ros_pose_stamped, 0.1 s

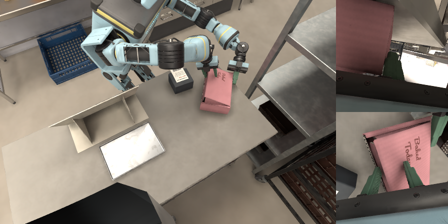R 506 -11 114, 34 6 -94, 93 16 34, 48. L 647 26 66, 10 -94 -34, 99 10 1, 0. Base. Camera 570 -764 1010, -20 43 -88, 93 38 -2
right_pose: {position: {x: 0.5062, y: -0.0111, z: 0.1138}, orientation: {x: 0.636, y: 0.752, z: 0.133, w: 0.114}}
right_gripper: {position: 0.0482}
left_pose: {position: {x: 0.6467, y: 0.0264, z: 0.0659}, orientation: {x: 0.551, y: 0.605, z: -0.383, w: 0.429}}
left_gripper: {position: 0.0000}
base: {forward: 0.0000, left: 0.0000, turn_left: 0.000}

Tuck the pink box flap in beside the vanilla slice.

right_pose: {position: {x: 0.5028, y: -0.0123, z: 0.1112}, orientation: {x: 0.645, y: 0.756, z: 0.087, w: 0.076}}
right_gripper: {position: 0.0642}
left_pose: {position: {x: 0.6463, y: 0.0260, z: 0.0656}, orientation: {x: 0.551, y: 0.605, z: -0.383, w: 0.428}}
